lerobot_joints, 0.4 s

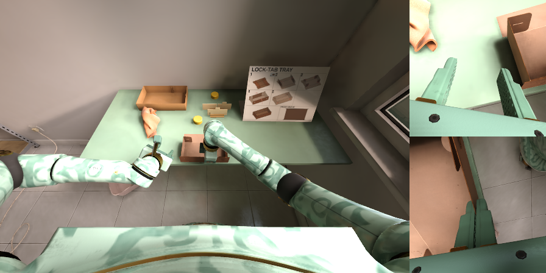R joints 37 7 -53 85 71 -116 2, 422 -13 804, 1 10 -99, -100 1 -1, 0. L joints 59 47 -103 124 21 -89 -82, 435 177 868, 76 -3 -65, -33 -87 -35, 51. Torso joints 367. Base. Head 0 54. Camera 129 0 1393, 58 0 -81, 0 -100 0
{"right_j1.pos": 36.8, "right_j2.pos": 6.5, "right_j3.pos": -52.7, "right_j4.pos": 85.4, "right_j5.pos": 70.5, "right_j6.pos": -116.1, "right_j7.pos": 2.0, "right_grip.pos": 0, "left_j1.pos": 59.4, "left_j2.pos": 47.3, "left_j3.pos": -103.2, "left_j4.pos": 123.9, "left_j5.pos": 20.6, "left_j6.pos": -89.4, "left_j7.pos": -82.3, "left_grip.pos": 46, "t1.pos": 366.7, "forward.pos": 0.0, "left.pos": 0.0, "turn_left.pos": 0.0, "pan.pos": 0.0, "tilt.pos": 54.3}

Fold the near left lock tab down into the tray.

{"right_j1.pos": 36.8, "right_j2.pos": 6.5, "right_j3.pos": -52.7, "right_j4.pos": 85.4, "right_j5.pos": 70.5, "right_j6.pos": -116.1, "right_j7.pos": 2.0, "right_grip.pos": 0, "left_j1.pos": 55.9, "left_j2.pos": 48.6, "left_j3.pos": -111.2, "left_j4.pos": 123.0, "left_j5.pos": -2.6, "left_j6.pos": -88.7, "left_j7.pos": -83.3, "left_grip.pos": 50, "t1.pos": 366.7, "forward.pos": 0.0, "left.pos": 0.0, "turn_left.pos": 0.0, "pan.pos": 0.0, "tilt.pos": 54.3}
